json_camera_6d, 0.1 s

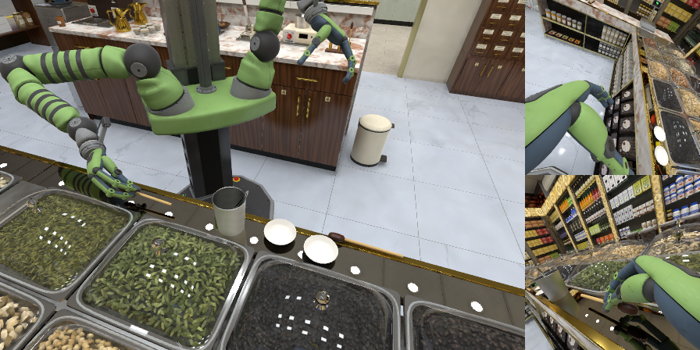R -352 37 786, 78 59 20, -10 43 -90, 0, tips 15 36 146, 23 47 143, 6 54 144. L 168 -288 783, -24 97 -10, -95 -25 -18, 118, tips 15 27 141, 23 -110 144, 6 -110 144. Camera 579, 2 -77 -64
{"right": {"position": [-0.352, 0.037, 0.786], "rotation": [0.615, -0.681, -0.397, -0.097, 0.435, -0.895], "gripper": 0.000, "thumb": [0.015, 0.036, 0.146], "index": [0.023, 0.047, 0.143], "middle": [0.006, 0.054, 0.144]}, "left": {"position": [0.168, -0.288, 0.783], "rotation": [0.200, -0.055, -0.978, -0.950, -0.254, -0.180], "gripper": 0.118, "thumb": [0.015, 0.027, 0.141], "index": [0.023, -0.110, 0.144], "middle": [0.006, -0.110, 0.144]}}

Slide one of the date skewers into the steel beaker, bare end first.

{"right": {"position": [-0.339, 0.005, 0.744], "rotation": [0.714, -0.628, -0.310, -0.013, 0.431, -0.902], "gripper": 0.000, "thumb": [0.015, 0.038, 0.145], "index": [0.023, 0.046, 0.142], "middle": [0.006, 0.051, 0.143]}, "left": {"position": [0.168, -0.288, 0.783], "rotation": [0.201, -0.055, -0.978, -0.950, -0.255, -0.180], "gripper": 0.118, "thumb": [0.015, 0.027, 0.141], "index": [0.023, -0.110, 0.144], "middle": [0.006, -0.110, 0.144]}}
